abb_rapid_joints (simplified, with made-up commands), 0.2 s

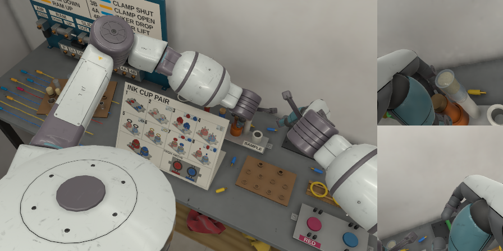R joints 136 60 -103 127 -124 65 -61, 706 -151 335, 29 50 -81, 87 -49 1, 21, tips 24 28 133, 25 85 135, 8 55 93. L joints 129 21 -120 98 63 -79 119, 789 42 107, 2 0 -100, -81 -58 -2, 36, tips 22 -30 153, 34 -86 155, 9 -86 155. Torso joints 465. Base. Camera 40 -209 1059, 51 33 -80, 55 -84 1
T_ROB_R: MoveAbsJ [135.8,60.1,-102.6,127.2,-124.0,65.0,-61.3], v10, fine, tool0;
T_ROB_R: g_MoveTo 21.2;
T_ROB_R: Set_thumb [24.4,28.0,133.3];
T_ROB_R: Set_index [25.4,84.7,135.0];
T_ROB_R: Set_middle [8.3,54.6,93.1];
T_ROB_L: MoveAbsJ [128.9,21.5,-120.0,98.1,63.5,-78.8,119.1], v10, fine, tool0;
T_ROB_L: g_MoveTo 36.0;
T_ROB_L: Set_thumb [21.9,-29.5,153.0];
T_ROB_L: Set_index [33.8,-85.9,154.6];
T_ROB_L: Set_middle [8.6,-85.9,154.7];
Set_torso [464.5];
Set_base [0.0,0.0,0.0];

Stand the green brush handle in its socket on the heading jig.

T_ROB_R: g_MoveTo 17.9;
T_ROB_R: Set_thumb [24.5,30.9,133.4];
T_ROB_R: Set_index [25.4,84.5,136.0];
T_ROB_R: Set_middle [8.3,53.6,93.1];
T_ROB_L: g_MoveTo 36.4;
T_ROB_L: Set_thumb [22.0,-29.1,153.3];
T_ROB_L: Set_middle [8.5,-86.0,154.7];
